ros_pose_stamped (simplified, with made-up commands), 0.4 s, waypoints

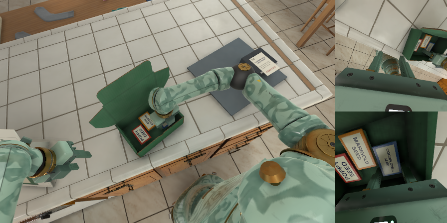R 468 -58 943, 0 0 -100, -4 -100 0, 51. L 493 260 1102, 1 -26 -97, 0 -97 26, 45. Base. Camera 230 85 1648, 35 -24 -91, -64 -77 -5
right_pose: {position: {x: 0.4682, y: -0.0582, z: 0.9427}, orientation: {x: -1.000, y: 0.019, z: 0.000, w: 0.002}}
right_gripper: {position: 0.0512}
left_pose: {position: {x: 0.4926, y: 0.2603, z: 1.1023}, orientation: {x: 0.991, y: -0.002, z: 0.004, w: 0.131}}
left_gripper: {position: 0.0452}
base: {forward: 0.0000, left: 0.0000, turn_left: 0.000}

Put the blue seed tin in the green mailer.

right_pose: {position: {x: 0.4677, y: -0.0590, z: 0.9373}, orientation: {x: -1.000, y: 0.019, z: 0.000, w: 0.002}}
right_gripper: {position: 0.0621}
left_pose: {position: {x: 0.4930, y: 0.2600, z: 1.1017}, orientation: {x: 0.991, y: -0.002, z: 0.003, w: 0.131}}
